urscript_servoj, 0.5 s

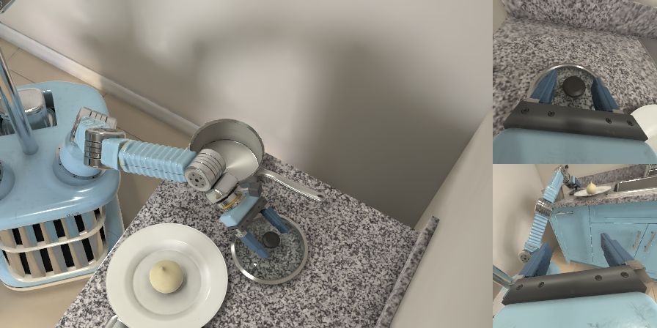R joints 6 -26 -15 110 55 90 88, 310 -232 957, 34 93 -17, 94 -34 -1, 94. L joints -25 45 -106 50 57 54 165, 638 551 965, 68 54 -50, 62 -79 0, 66. Torso joints 232. Camera 1215 239 2408, -47 18 -86, 26 96 6
servoj([0.1091, -0.4495, -0.2663, 1.9267, 0.9581, 1.5791, 1.5295]) # right
rq_move(0) # right
servoj([-0.4297, 0.7820, -1.8582, 0.8702, 0.9890, 0.9397, 2.8848]) # left
rq_move(76) # left
set_torso([0.232])

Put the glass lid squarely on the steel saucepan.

servoj([-0.4340, 0.7828, -1.8579, 0.8787, 0.9878, 0.9360, 2.8811]) # left
rq_move(181) # left
